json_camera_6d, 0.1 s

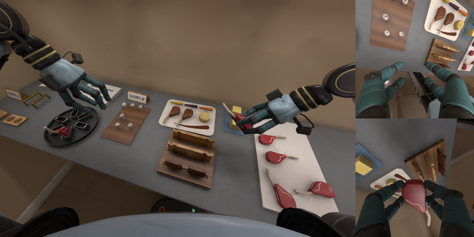R 230 16 401, -56 43 71, -59 39 -71, 36, tips 19 -28 130, 19 25 131, -19 30 131, -19 -27 131. L -255 -46 374, 34 62 71, 94 -21 -27, 42, tips 19 29 131, 19 -29 131, -19 -29 131, -19 29 131. Base. Head 0 52. Camera 529, 0 -62 -79
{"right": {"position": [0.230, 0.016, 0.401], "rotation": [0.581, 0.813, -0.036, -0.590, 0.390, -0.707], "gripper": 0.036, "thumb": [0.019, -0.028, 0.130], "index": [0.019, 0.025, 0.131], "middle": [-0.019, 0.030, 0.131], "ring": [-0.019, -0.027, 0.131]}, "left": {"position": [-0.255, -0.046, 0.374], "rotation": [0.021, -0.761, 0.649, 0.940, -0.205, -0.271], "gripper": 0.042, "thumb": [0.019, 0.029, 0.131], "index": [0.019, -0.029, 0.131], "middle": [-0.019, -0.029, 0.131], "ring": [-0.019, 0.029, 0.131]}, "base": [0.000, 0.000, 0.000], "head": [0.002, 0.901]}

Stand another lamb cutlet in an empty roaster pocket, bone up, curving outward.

{"right": {"position": [0.141, -0.010, 0.402], "rotation": [0.619, 0.732, 0.284, -0.368, 0.590, -0.718], "gripper": 0.022, "thumb": [0.019, -0.021, 0.129], "index": [0.019, 0.013, 0.127], "middle": [-0.019, 0.017, 0.128], "ring": [-0.019, -0.014, 0.127]}, "left": {"position": [-0.170, -0.064, 0.349], "rotation": [0.095, -0.761, 0.641, 0.885, -0.230, -0.405], "gripper": 0.042, "thumb": [0.019, 0.029, 0.131], "index": [0.019, -0.030, 0.131], "middle": [-0.019, -0.028, 0.131], "ring": [-0.019, 0.028, 0.131]}, "base": [0.000, 0.000, 0.000], "head": [0.005, 0.902]}
